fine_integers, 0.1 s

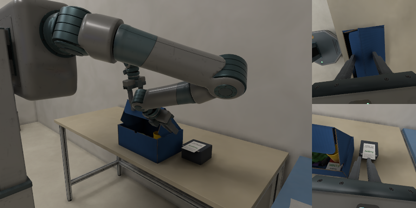R 505 -239 191, 74 0 -67, -1 -100 0, 20. L 551 60 244, 14 0 -99, 99 0 14, 61. Base. Camera -210 -812 528, 70 67 -23, 69 -72 0
50501,-23926,19054,-28672,128,-12808,2026,55070,6012,24449,21518,21451,1538,6072,0,0,0

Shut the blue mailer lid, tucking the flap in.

50534,-23924,19015,-28675,130,-12798,2027,54222,5962,23143,21208,21041,2259,5980,1,-20,-1
